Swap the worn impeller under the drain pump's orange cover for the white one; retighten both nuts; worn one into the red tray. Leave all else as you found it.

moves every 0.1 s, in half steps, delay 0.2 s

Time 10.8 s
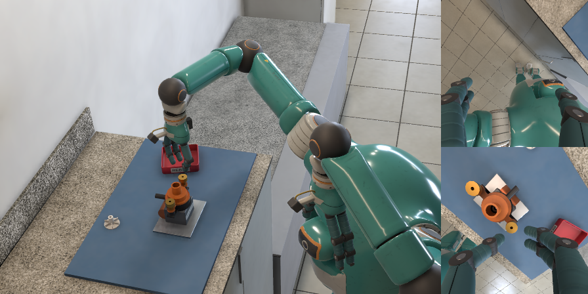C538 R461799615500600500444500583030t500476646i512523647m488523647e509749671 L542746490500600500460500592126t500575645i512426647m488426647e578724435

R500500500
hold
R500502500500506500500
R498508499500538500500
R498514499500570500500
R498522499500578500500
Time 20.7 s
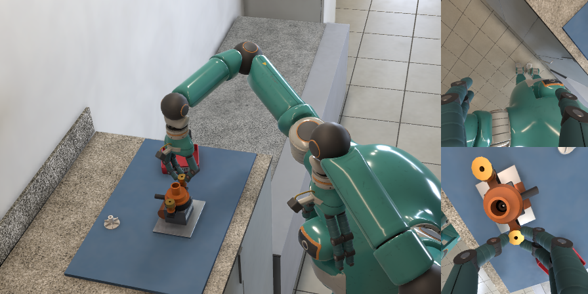C538 R462809614500600500414500551016t500484644i512517646m488515645e509751671 L542746490500600500460500592126t500575645i512426647m488426647e578724435

R500498500502388501500t500518492i500483493m500486495
R500498500500388500500t500520490i500481492m500485494
R500498500500388500500
R500498500500388500500i500482492
R501498498503388499500t500518491
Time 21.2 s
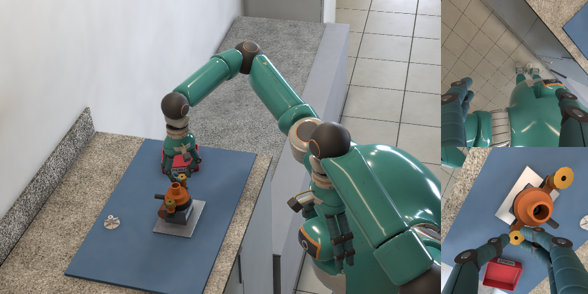C538 R461809614500600500412500452014t500485644i512517646m488515646e510751672 L542746490500600500460500592126t500575645i512426647m488426647e578724435

R501500498503388499500i500483493m500486494
R501498498502388501500
R503498499500388500500
R503498499501388498500
R504498497503388499500
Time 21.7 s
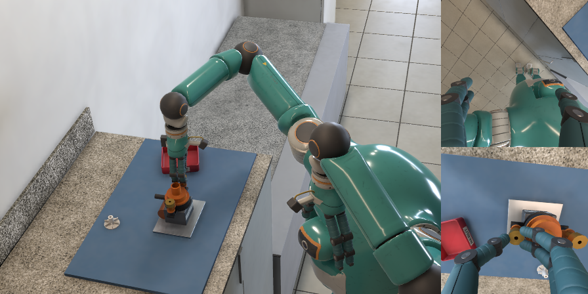C538 R461809615500600500496500400014t500484644i512516646m488515645e510751671 L542746490500600500460500592126t500575645i512426647m488426647e578724435

R504498497502388501500
R504498500502388501500
R504498500502388501500
R504498500503388499500
R504498500503388499500
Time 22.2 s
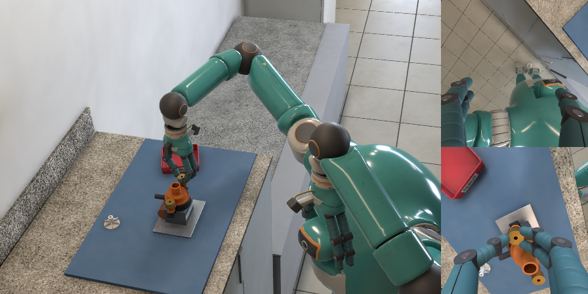C538 R460809614500600500584500446014t500484644i512516646m488515645e509751671 L542746490500600500460500592126t500575645i512426647m488426647e578724435

R504498500501388498500t500520491
R503498502500388500500
R503498502500396500500
R503498502502434501500
hold
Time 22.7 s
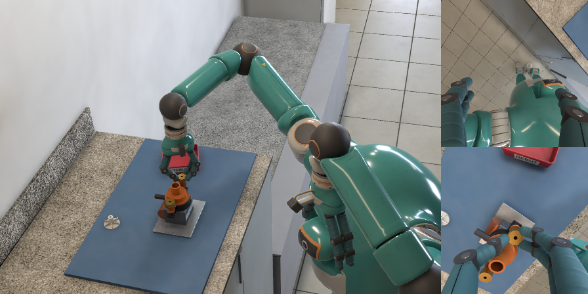C538 R461809614500600500589500546014t500484644i512515646m488514645e509752671 L542746490500600500460500592126t500575645i512426647m488426647e578724435

R501498503500496500500
hold
hold
Rt500515493i500488495m500491496
R501494503501508498500t500505498i500496499m500497499
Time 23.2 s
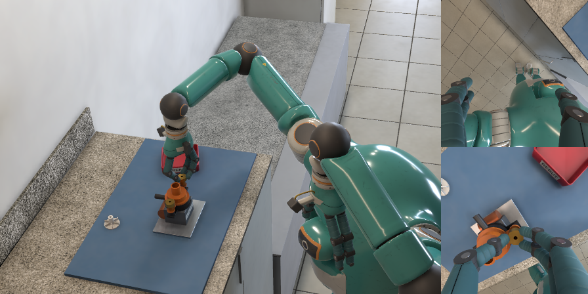C538 R461809613500600499572501570014t500484644i512515646m488514645e509751671 L542746490500600500460500592126t500575645i512426647m488426647e578724435

R501486503501548498500t500499500i500501500m500501500
R501480503500590500500t500498500i500502500m500502500
R501484503500610500500t500497500i500504500m500503500
R501496503500614500500t500496500i500505500m500506500
R499502502500614500500t500496501i500505500m500506501
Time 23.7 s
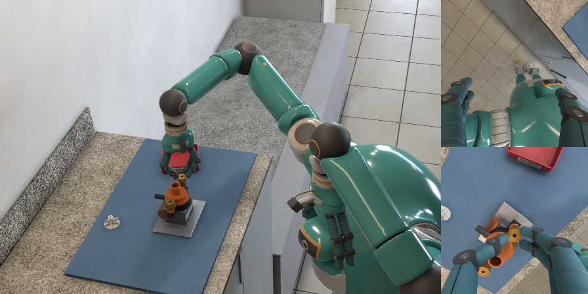C538 R461806614500600500595500532017t500482644i512517646m488515645e509751671 L542746490500600500460500592126t500575645i512426647m488426647e578724435

R499500502500614500500
R502500501498614499500t500498501m500503501
R502500501498614499500
R502500501500612500500t500499500
R502500501500612500500
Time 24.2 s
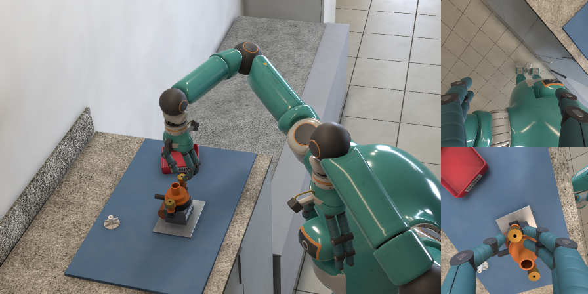C538 R461806614500600500574500433027t500477645i512522646m488522646e509751671 L542746490500600500460500592126t500575645i512426647m488426647e578724435

R502500501500614500500
R500500500497614501500
R501500498497614501500
R503500499498614499500
R503500499500614500500
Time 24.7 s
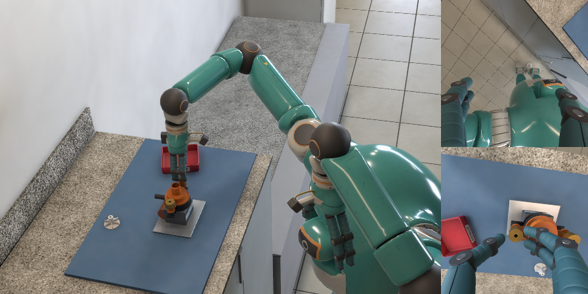C538 R461806614500600500479500402028t500477645i512522646m488522646e510751671 L542746490500600500460500592126t500575645i512426647m488426647e578724435

R500500500500612500500
R501500498498612499500
R501500498498614499500
R499500497500614500500
R498500499500614500500
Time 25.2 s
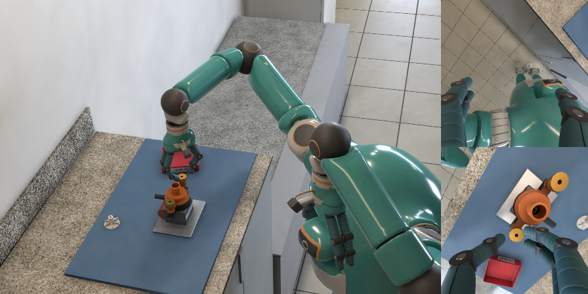C538 R462806614500600500405500470028t500477645i512522646m488522646e510751671 L542746490500600500460500592126t500575645i512426647m488426647e578724435

R498500499498614499500
R500500500498614499500
R501500498500612500500
R499500497500612500500
R498504499500614500500
